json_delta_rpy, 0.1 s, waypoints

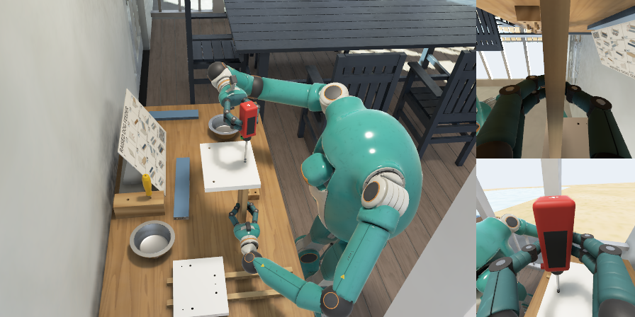R 400 -3 524, -30 94 -17, 95 31 1, 35, tips 0 -26 144, 12 26 146, -12 26 146. L 400 10 143, 2 -100 1, 100 2 5, 11, tips 0 14 145, 12 -15 146, -12 -14 146. Base. Camera 568 958 1283, -11 -72 -68, -99 12 4

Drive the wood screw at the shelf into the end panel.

{"right": {"position": {"x": 1.4, "y": 0.0, "z": -11.3}, "rotation": {"roll": -1.1, "pitch": 0.1, "yaw": -0.7}, "grip": 0.16, "thumb": {"thumb_x": 0.0, "thumb_y": 36.3, "thumb_z": -18.5}, "index": {"index_x": 0.0, "index_y": -32.0, "index_z": -13.0}, "middle": {"middle_x": 0.0, "middle_y": -32.0, "middle_z": -13.0}}, "left": {"position": {"x": 0.7, "y": -0.1, "z": 1.2}, "rotation": {"roll": 0.0, "pitch": -0.4, "yaw": 0.0}, "grip": 0.00, "thumb": {"thumb_x": 0.0, "thumb_y": -31.7, "thumb_z": -18.4}, "index": {"index_x": 0.0, "index_y": 34.7, "index_z": -21.8}, "middle": {"middle_x": 0.0, "middle_y": 26.7, "middle_z": -13.2}}, "base": {"forward": -0.5, "left": 0.1, "turn_left": 0.0}}
